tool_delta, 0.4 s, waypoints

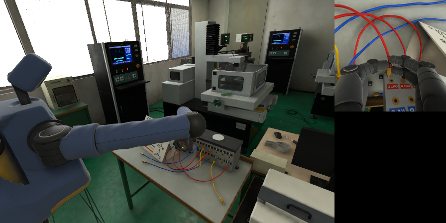R 55 827 1098, -9 99 12, -78 -14 61, 2, tips 0 -15 159, 15 6 159, -15 13 161. Base. Camera 1787, -3 40 92, 100 7 0

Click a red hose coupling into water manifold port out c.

R458519551500497508498t500514491i500491494m500486493 B500500500
